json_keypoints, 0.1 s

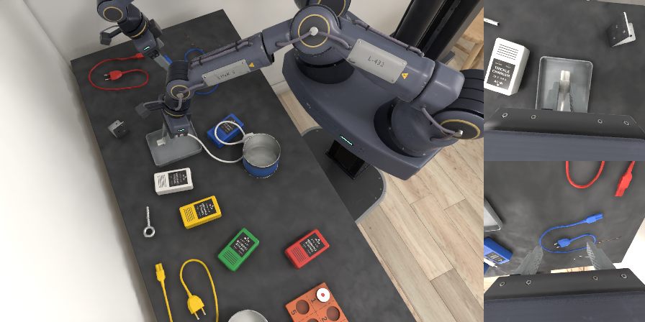R 376 -479 125, -33 11 -94, -33 -94 0, 80. L 511 -287 55, 34 -9 -94, -27 -96 -1, 18. Base. Camera 653 208 912, -27 -32 -91, -76 65 0
{"right": {"points": [414.8, -492.9, 237.6, 392.1, -432.2, 125.0, 358.9, -526.1, 125.2]}, "left": {"points": [470.2, -276.9, 167.6, 505.5, -305.4, 54.9, 515.7, -269.1, 55.3]}, "base": [0.0, 0.0, 0.000]}

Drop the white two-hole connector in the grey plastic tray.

{"right": {"points": [414.9, -493.0, 237.6, 392.1, -432.4, 124.9, 359.0, -526.3, 125.1]}, "left": {"points": [469.9, -276.6, 147.6, 507.4, -296.6, 34.9, 512.9, -277.4, 35.1]}, "base": [0.0, -0.1, 0.001]}
